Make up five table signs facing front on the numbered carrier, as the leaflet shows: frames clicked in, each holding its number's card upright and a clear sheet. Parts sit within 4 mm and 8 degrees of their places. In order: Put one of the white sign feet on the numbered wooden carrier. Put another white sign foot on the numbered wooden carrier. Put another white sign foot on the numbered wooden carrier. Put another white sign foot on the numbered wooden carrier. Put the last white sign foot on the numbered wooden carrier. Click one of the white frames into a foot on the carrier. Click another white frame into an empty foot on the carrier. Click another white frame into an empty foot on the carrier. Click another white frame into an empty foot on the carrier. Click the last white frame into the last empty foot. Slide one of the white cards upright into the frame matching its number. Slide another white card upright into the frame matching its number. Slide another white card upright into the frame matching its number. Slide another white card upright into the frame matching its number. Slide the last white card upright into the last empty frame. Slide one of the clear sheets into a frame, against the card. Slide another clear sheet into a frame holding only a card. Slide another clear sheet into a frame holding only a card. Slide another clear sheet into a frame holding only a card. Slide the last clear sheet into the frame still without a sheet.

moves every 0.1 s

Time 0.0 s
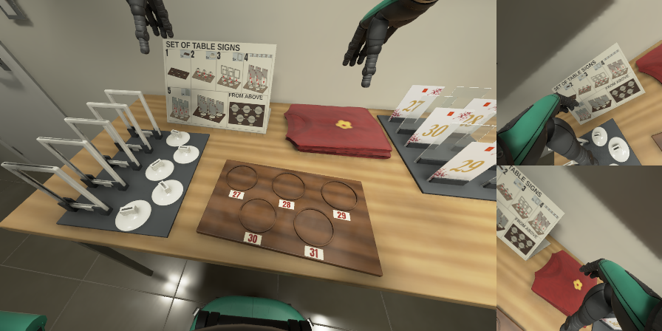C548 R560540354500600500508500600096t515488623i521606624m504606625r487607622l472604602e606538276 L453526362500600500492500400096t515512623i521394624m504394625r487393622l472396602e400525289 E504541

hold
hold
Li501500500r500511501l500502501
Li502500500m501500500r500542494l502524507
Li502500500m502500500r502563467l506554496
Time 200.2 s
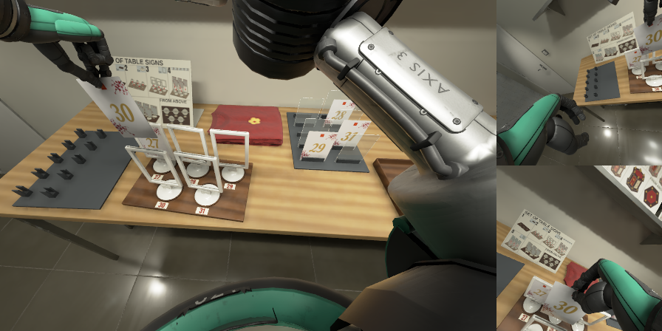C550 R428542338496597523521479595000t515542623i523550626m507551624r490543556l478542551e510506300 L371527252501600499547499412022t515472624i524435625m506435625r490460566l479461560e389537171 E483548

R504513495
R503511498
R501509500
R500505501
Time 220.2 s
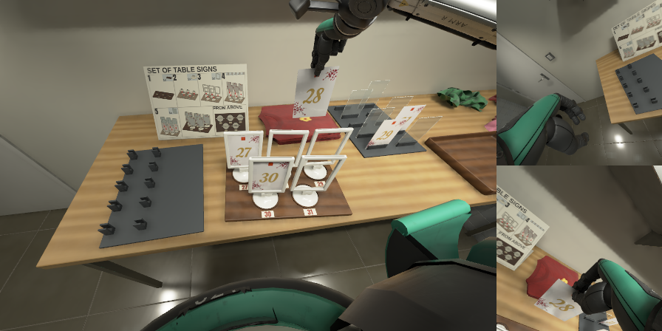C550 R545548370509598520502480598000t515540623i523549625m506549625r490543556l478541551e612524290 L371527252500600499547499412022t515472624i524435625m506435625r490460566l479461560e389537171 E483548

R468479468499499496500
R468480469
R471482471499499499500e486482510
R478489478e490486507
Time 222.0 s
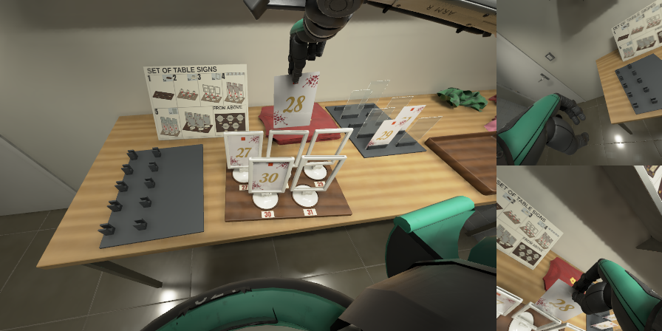C550 R529546355509598519500481598000t515540623i523549625m506549625r490543556l478541551e605519297 L371527252500600499547499412022t515472624i524435625m506435625r490460566l479461560e389537171 E483548

hold
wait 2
R500500500
R500502500
R500504500
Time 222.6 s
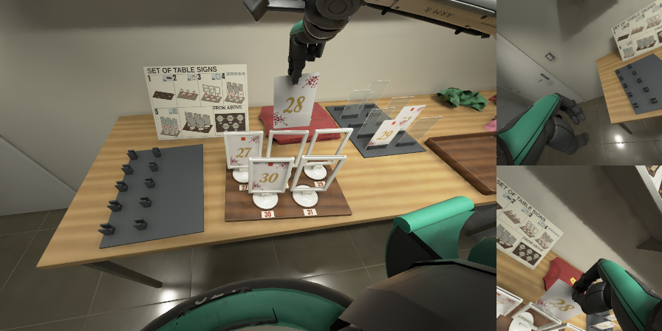C550 R529547356509598519500481598000t515540623i523549625m506549625r490543556l478541551e605519297 L371527252500600499547499412022t515472624i524435625m506435625r490460566l479461560e389537171 E483548

R500505501
R500504501
R500504501
R499504501
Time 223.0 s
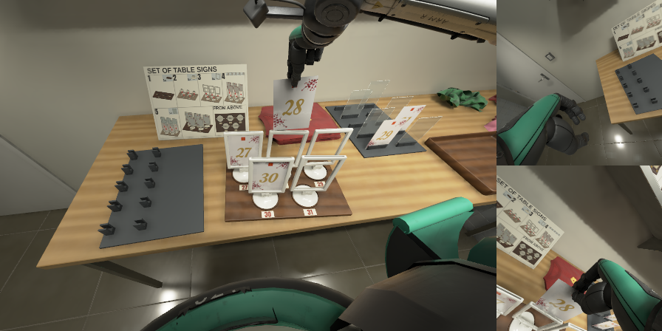C550 R529549356510598519500481598000t515540623i523549625m506549625r490543556l478541551e605519297 L371527252500600499547499412022t515472624i524435625m506435625r490460566l479461560e389537171 E483548

R498504500
R496504499
R496505499
R500500500
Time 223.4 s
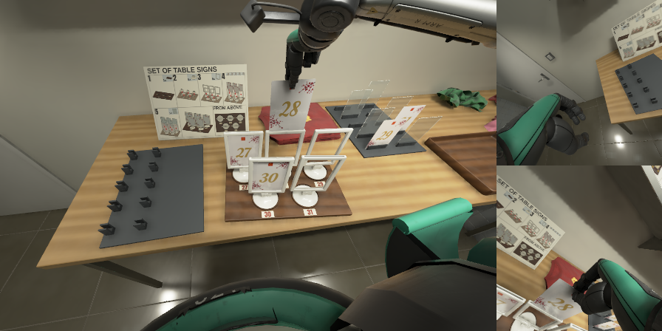C550 R527550356509598519500480598000t515541623i523549625m506550625r490543556l478541551e605519297 L371527252500600499547499412022t515472624i524435625m506435625r490460566l479461560e389537171 E483548

R501500500
R501500501
hold
hold
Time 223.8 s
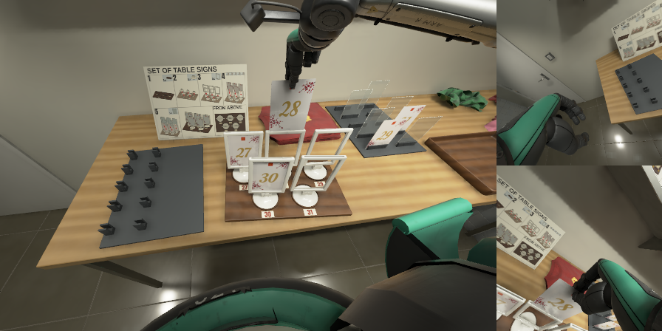C550 R528549356509598519500481598000t515540623i523549625m506550625r490543556l478541551e605519297 L371527252500600499547499412022t515472624i524435625m506435625r490460566l479461560e389537171 E483548

hold
R499496499
R499491500
R501485501
R502483502
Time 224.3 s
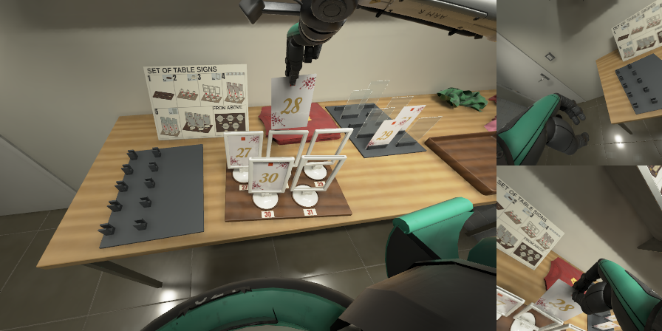C550 R528546356509598519500481598000t515540623i523549625m506549625r490543556l478541551e604518297 L371527252500600499547499412022t515472624i524435625m506435625r490460566l479461560e389537171 E483548

R503482502
R503483503
R502489502
hold
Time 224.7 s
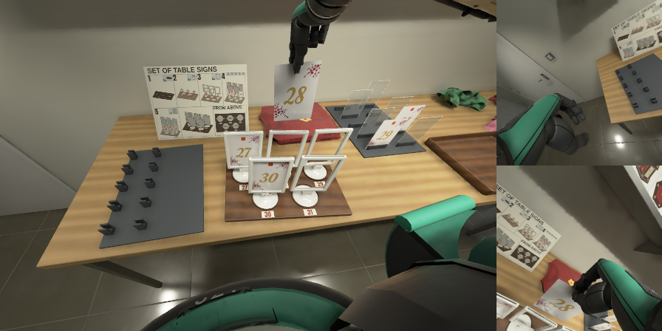C550 R529540357509598519500481598000t515540623i523549625m506549625r490543556l478541551e604517297 L371527252500600499547499412022t515472624i524435625m506435625r490460566l479461560e389537171 E483548

R500499500
hold
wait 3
R502508498
R503517496
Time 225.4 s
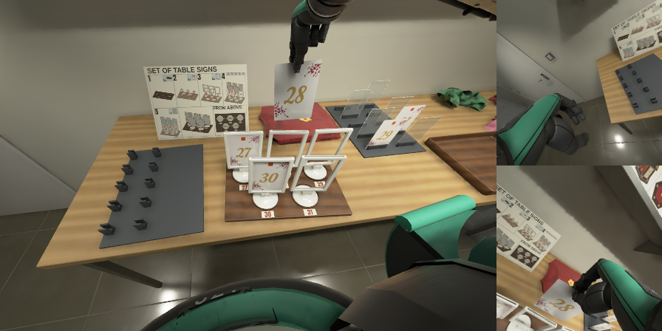C550 R529541356510598519500481598000t515540623i523549625m506549625r490543556l478541551e604517297 L371527252501600499547499412022t515472624i524435625m506435625r490460566l479461560e389537171 E483548

R503519497
R501515500
R500508501
R500504501
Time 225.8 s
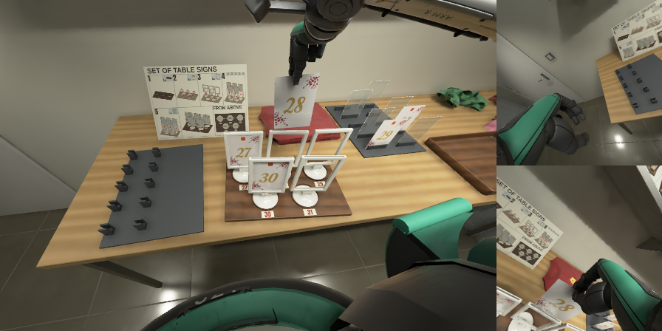C550 R529547356509598519500481598000t515540623i523549625m506549625r490543556l478541551e605520296 L371527252500600499547499412022t515472624i524435625m506435625r490460566l479461560e389537171 E483548

hold
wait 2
R500500500
R500502501
R500504501
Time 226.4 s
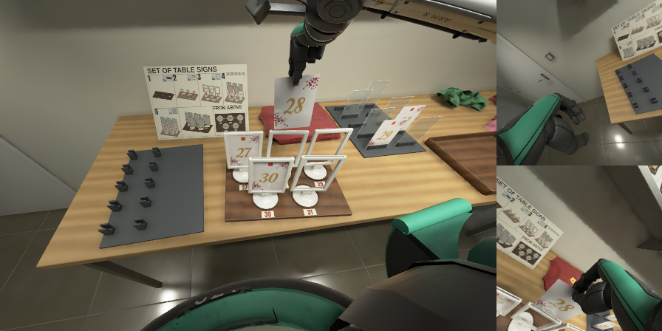C550 R529548356509598519500481598000t515540623i523549625m506549625r490543556l478541551e606520296 L371527252500600499547499412022t515472624i524435625m506435625r490460566l479461560e389537171 E483548

R500504501
R500504501t507540474
R500504501
R500504501
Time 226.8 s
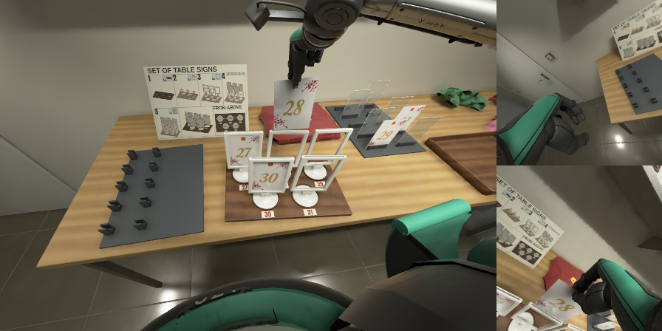C550 R529550357509598519500481598000t515540623i523549625m506549625r490543556l478541551e606520297 L371527252500600499547499412022t515472624i524435625m506435625r490460566l479461560e389537171 E483548

R498504500
R496504499
R496505499
R498505499
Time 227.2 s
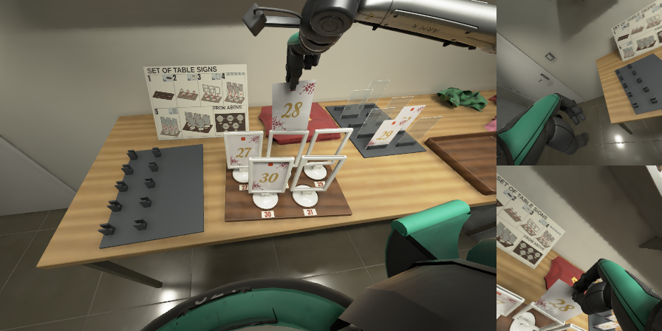C550 R528551357509598519500481598000t515541623i523549625m506550625r490543556l478541551e605521297 L371527252500600499547499412022t515472624i524435625m506435625r490460566l479461560e389537171 E483548

R500506500
R501506500
R501505500
hold
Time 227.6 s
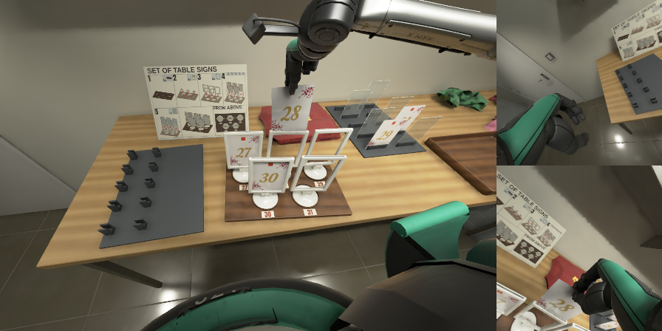C550 R528554356509598519500481598000t515541623i523549625m506550625r490543556l478541551e605522297 L371527252500600499547499412022t515472624i524435625m506435625r490460566l479461560e389537171 E483548

hold
hold
R505505500500500503500
R510510500500500507500
R513515499500500509500
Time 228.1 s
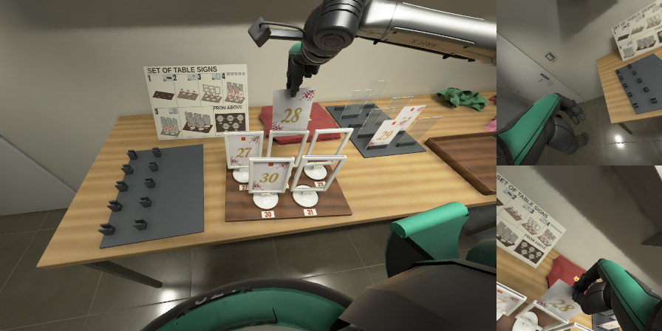C550 R530556356505598519501481598000t515541623i523549625m506550625r490543556l478541551e608523295 L371527252501600499547499412022t515472624i524435625m506435625r490460566l479461560e389537171 E483548

R512516499500500508500
R508523499500500505500
R503529500
R499533500
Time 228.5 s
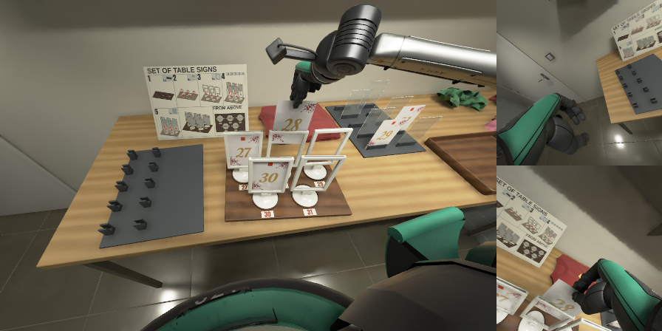C550 R533565356498598519503481598000t515541623i523549625m506550625r490543556l478541551e613528290 L371527252500600499547499412022t515472624i524435625m506435625r490460566l479461560e389537171 E483548

R499533501499499500500
R500530501498498500500
R501526501498496500500
R501522500498496500500
